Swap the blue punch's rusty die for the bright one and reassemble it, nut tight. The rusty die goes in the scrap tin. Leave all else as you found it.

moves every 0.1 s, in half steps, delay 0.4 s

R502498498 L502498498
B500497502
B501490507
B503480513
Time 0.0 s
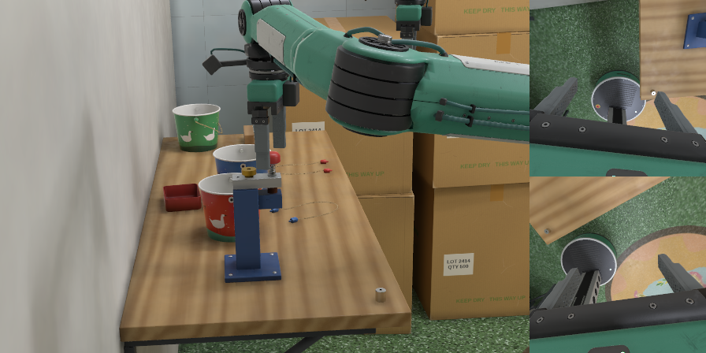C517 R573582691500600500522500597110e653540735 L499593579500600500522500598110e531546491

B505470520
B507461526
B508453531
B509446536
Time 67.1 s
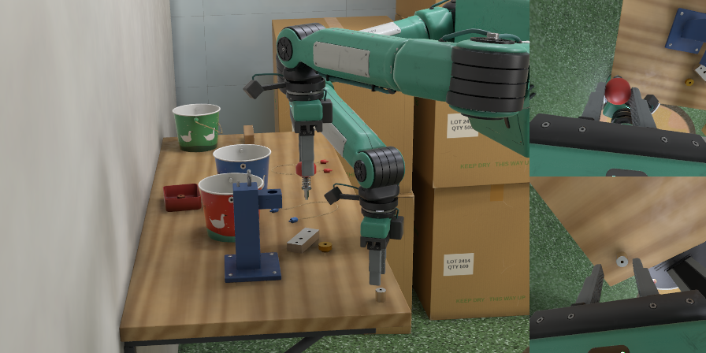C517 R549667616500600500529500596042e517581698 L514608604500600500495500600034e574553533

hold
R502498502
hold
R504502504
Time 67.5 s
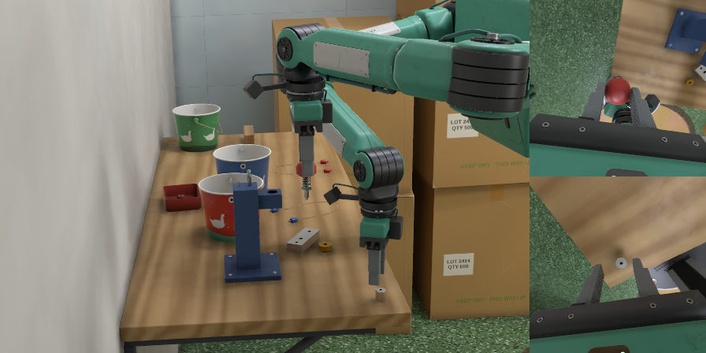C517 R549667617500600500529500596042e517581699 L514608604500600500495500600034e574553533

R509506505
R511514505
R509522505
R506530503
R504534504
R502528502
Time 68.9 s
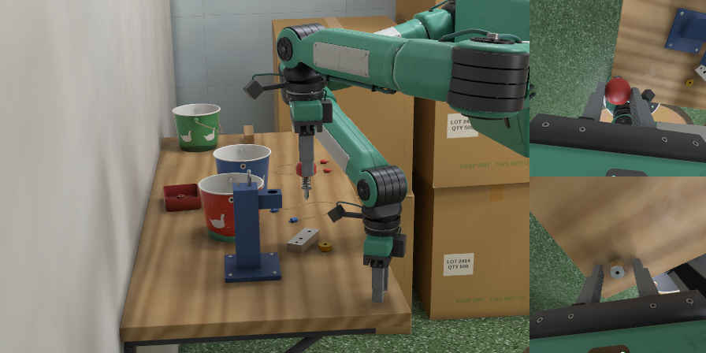C517 R551676618500600500529500596042e518587698 L514608604500600500495500600034e574553533

hold
R502490502
R502482502
R500472502
R499462506
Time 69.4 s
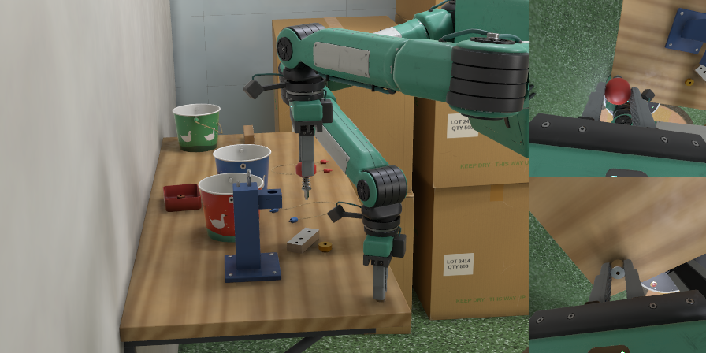C517 R550676618500600500529500596018e518587698 L514608604500600500495500600034e574553533

R488450519500498500500
R473442537500494500500
R459436554500490500500
R450430563500488500500
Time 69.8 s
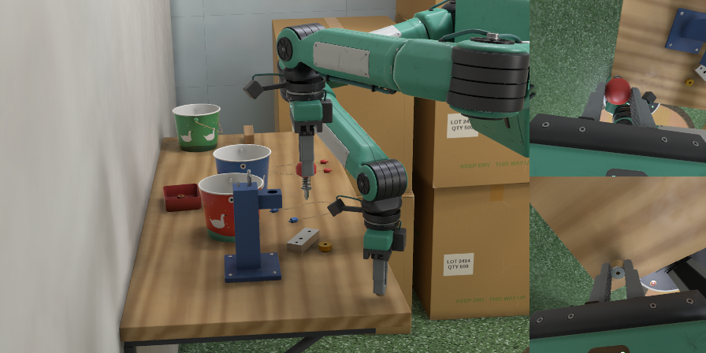C517 R550671618500600500529500596018e517583699 L514608604500600500495500600034e574553533

R446428568500486500500
R444430568500486500500
R442432568500486500500
R440434566502486500500
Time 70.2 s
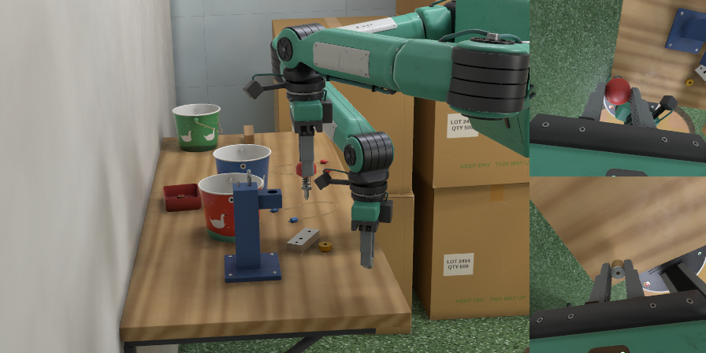C517 R542658628500600500522500597018e513574711 L514608604500600500495500600034e574553533

R436436567502488500500e503452576
R436434565500488500500
R434434563500486500500
R429438557500486500500
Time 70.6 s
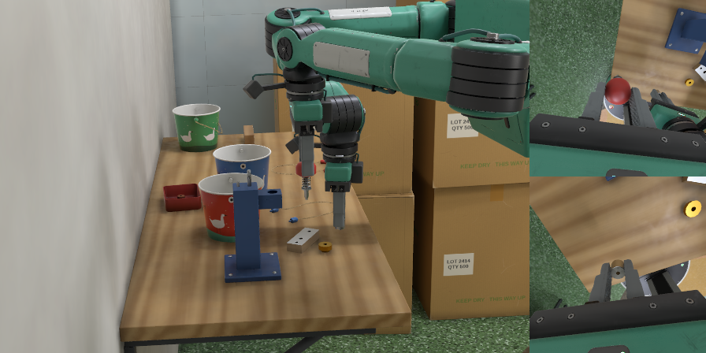C517 R529644642500600500512500599018e511564730 L514608604500600500495500600034e574553532

R424444548500486500500
R425452536500488500500
R439470514502490500500
R459488496502492500500
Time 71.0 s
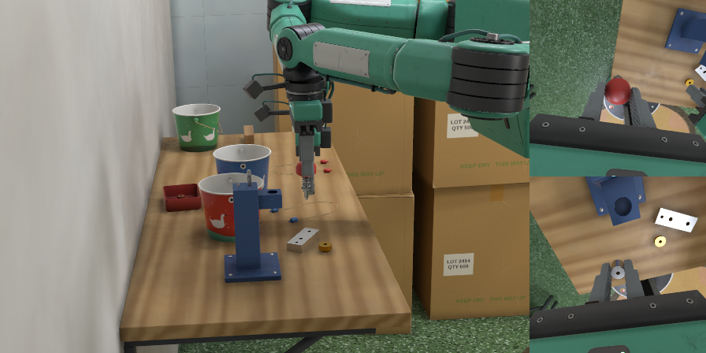C517 R514631654500600500502500600018e513555746 L514608604500600500495500600034e574553532

R483498490
R496500496
R502498502498500502500
hold
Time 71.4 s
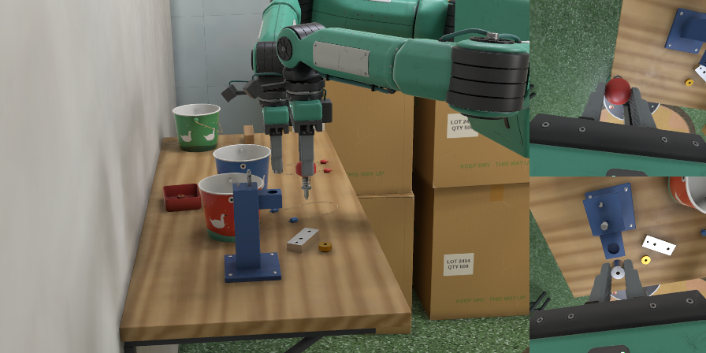C517 R502624658501600500495500600018e515553750 L514608604500600500495500600034e574553532

R502498502
hold
hold
R504498500
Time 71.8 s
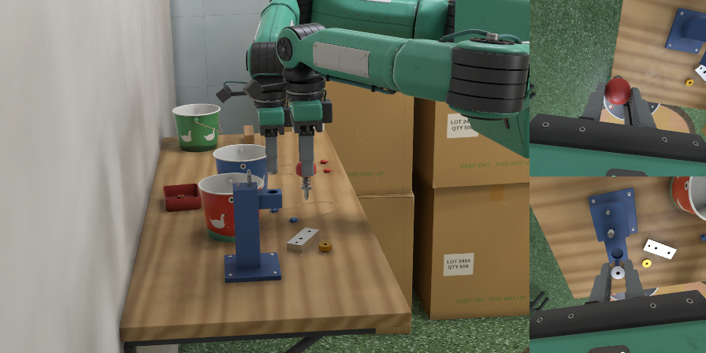C517 R500625657500600500494500600018e514554748 L514608604500600500495500600034e574553532

R504498498
hold
hold
hold
